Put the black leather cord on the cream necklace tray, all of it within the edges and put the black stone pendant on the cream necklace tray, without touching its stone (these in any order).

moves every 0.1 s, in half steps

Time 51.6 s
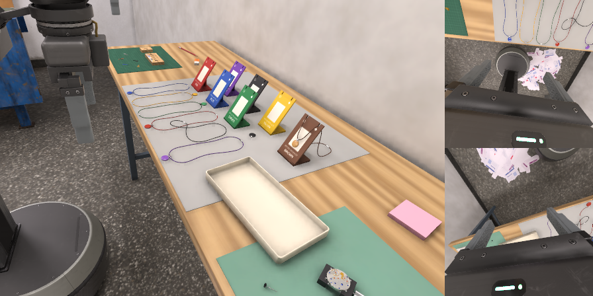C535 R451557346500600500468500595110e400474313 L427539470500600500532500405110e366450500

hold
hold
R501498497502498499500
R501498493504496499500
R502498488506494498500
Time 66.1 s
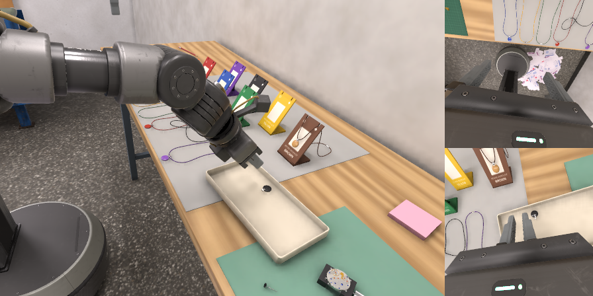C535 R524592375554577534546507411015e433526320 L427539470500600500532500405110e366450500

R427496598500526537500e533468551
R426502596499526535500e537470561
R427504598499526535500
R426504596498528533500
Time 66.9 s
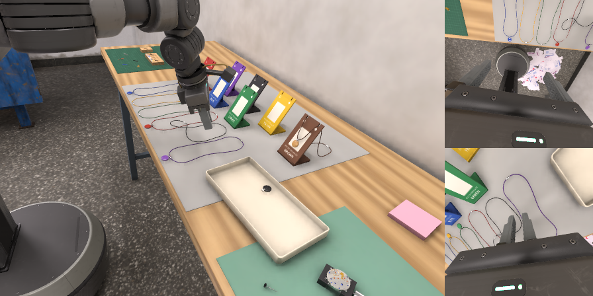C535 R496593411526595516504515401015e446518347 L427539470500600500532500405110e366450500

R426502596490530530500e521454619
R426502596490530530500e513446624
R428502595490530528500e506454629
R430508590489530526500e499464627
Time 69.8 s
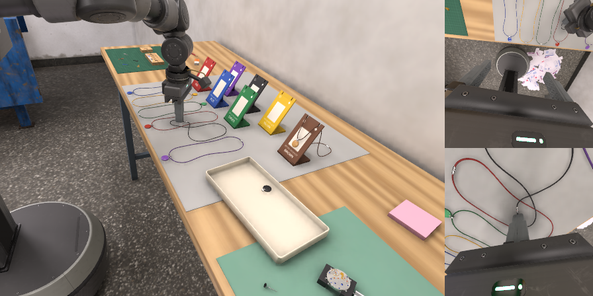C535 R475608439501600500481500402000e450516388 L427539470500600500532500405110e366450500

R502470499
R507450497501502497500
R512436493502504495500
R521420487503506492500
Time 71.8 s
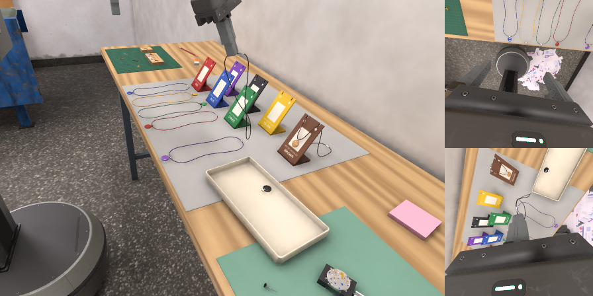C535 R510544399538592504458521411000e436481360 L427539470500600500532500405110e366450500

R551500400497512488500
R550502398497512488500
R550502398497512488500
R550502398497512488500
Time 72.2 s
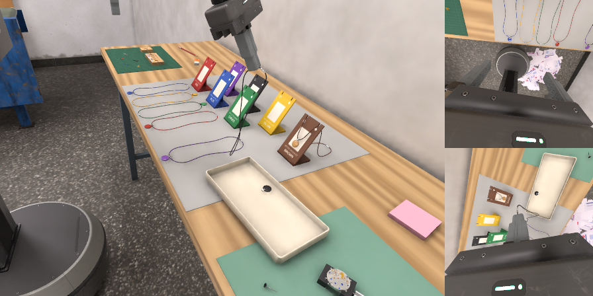C535 R520544380545589499453523415000e436484351 L427539470500600500532500405110e366450500

R551500400497512488500
R550500398497512488500
R549502401497512488500
R547502406497510488500
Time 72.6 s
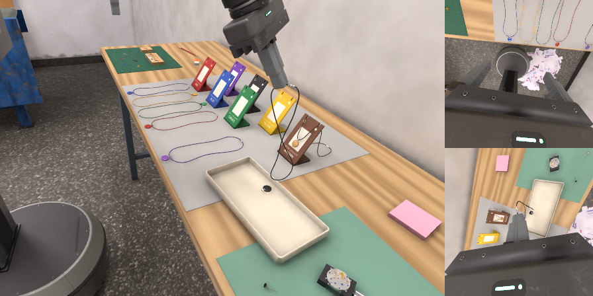C535 R529544361551586494448525418000e436488346 L427539470500600500532500405110e366450500

R544502411498510490500e506532483
R538500422498508490500
R532500434499508492500
R525498449500506494500
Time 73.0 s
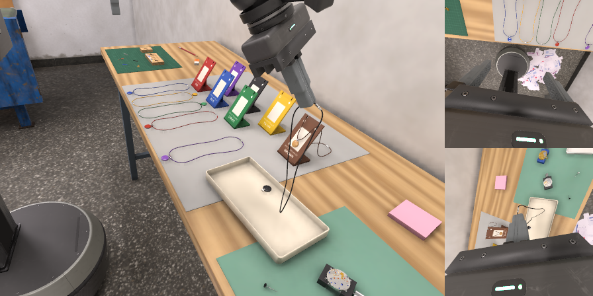C535 R537545346555583491445528421000e438493344 L427539470500600500532500405110e366450500

R518498463500506494500
R510498481
hold
hold
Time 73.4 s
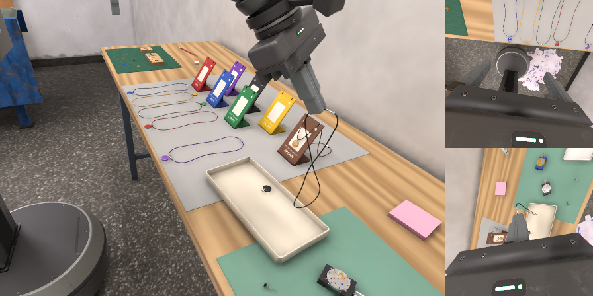C535 R538545343557582490445529422000e438494343 L427539470500600500532500405110e366450500

hold
hold
hold
hold
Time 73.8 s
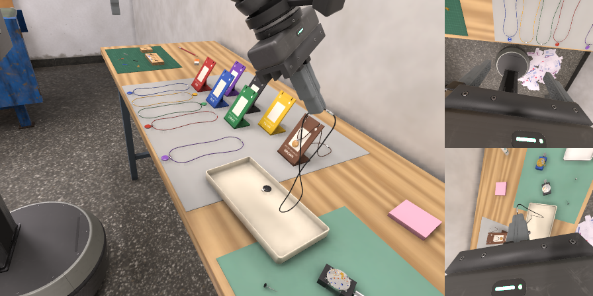C535 R538545343557581489445529422000e438494343 L427539470500600500532500405110e366450500

hold
hold
hold
hold
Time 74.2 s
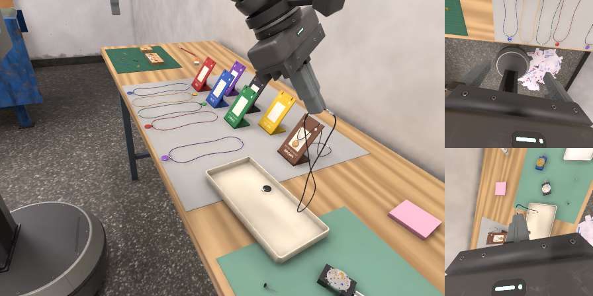C535 R538545343557581489445529422000e438494343 L427539470500600500532500405110e366450500

hold
hold
hold
hold
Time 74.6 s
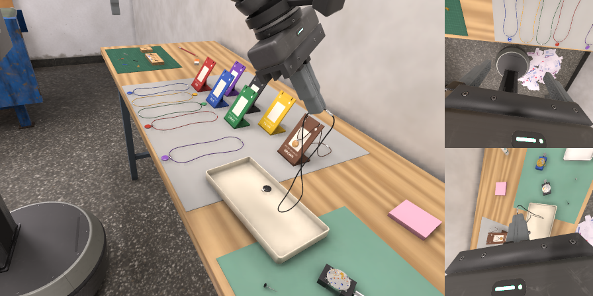C535 R538545343557581489445529422000e438494343 L427539470500600500532500405110e366450500

hold
hold
hold
hold
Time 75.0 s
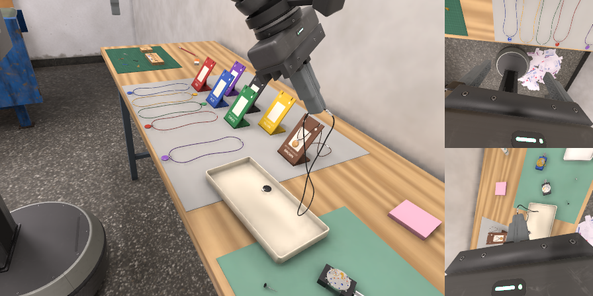C535 R538545343557581489445529422000e438494343 L427539470500600500532500405110e366450500

hold
hold
hold
hold
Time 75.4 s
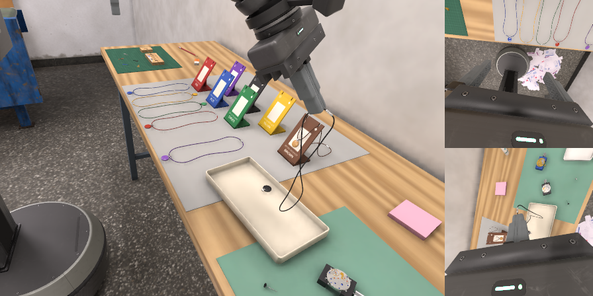C535 R538545343557581489445529422000e438494343 L427539470500600500532500405110e366450500

hold
hold
hold
hold
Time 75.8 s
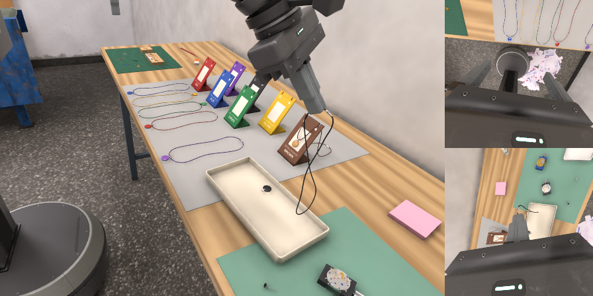C535 R538545343557581489445529422000e438494343 L427539470500600500532500405110e366450500

hold
hold
hold
hold
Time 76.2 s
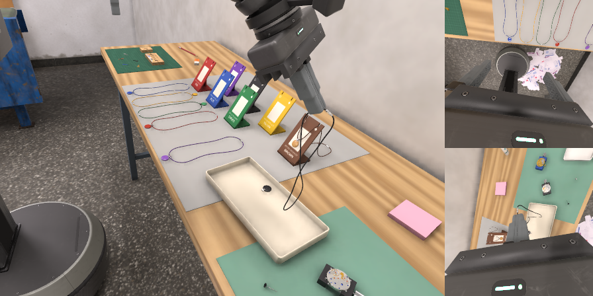C535 R538545343557581489445529422000e438494343 L427539470500600500532500405110e366450500

hold
hold
hold
hold
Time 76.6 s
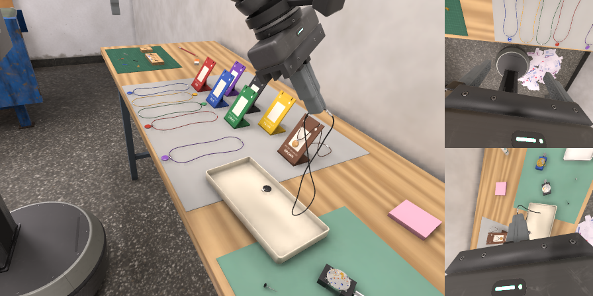C535 R538545343557581489445529422000e438494343 L427539470500600500532500405110e366450500

hold
hold
hold
hold
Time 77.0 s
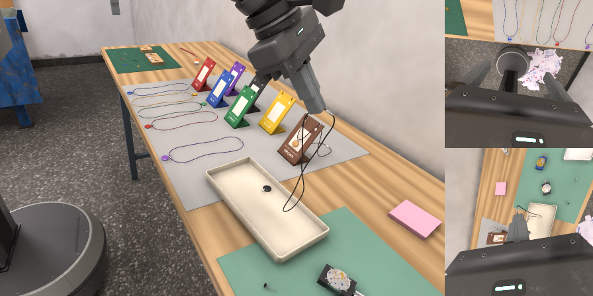C535 R538545343557581489445529422000e438494343 L427539470500600500532500405110e366450500

hold
hold
hold
hold
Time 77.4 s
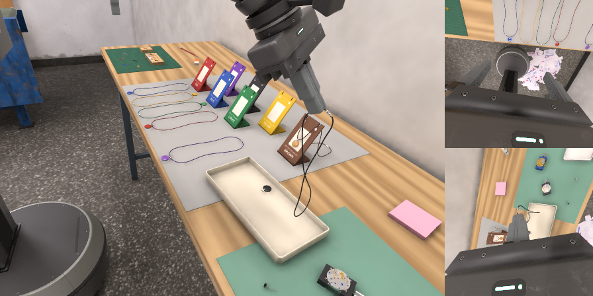C535 R538545343557581489445529422000e438494343 L427539470500600500532500405110e366450500

hold
hold
hold
hold
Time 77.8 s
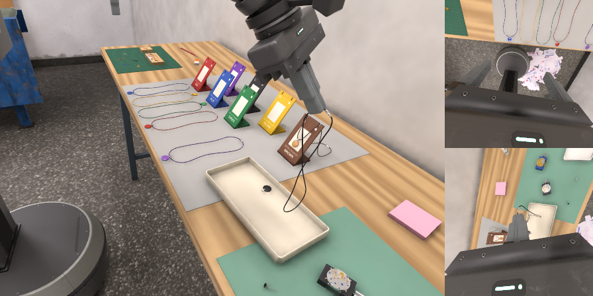C535 R538545343557581489445529422000e438494343 L427539470500600500532500405110e366450500

hold
hold
hold
hold
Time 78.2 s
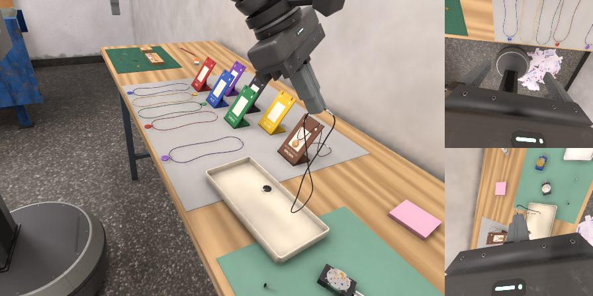C535 R538545343557581489445529422000e438494343 L427539470500600500532500405110e366450500

hold
hold
hold
hold
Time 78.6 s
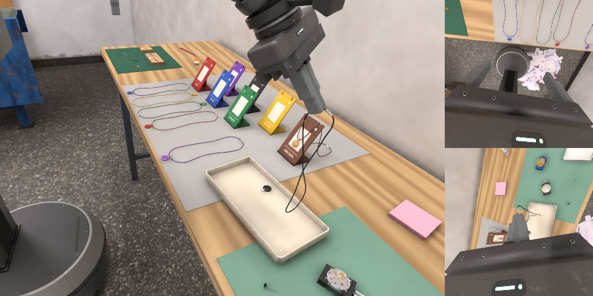C535 R538545343557581489445529422000e438494343 L427539470500600500532500405110e366450500

hold
hold
hold
hold
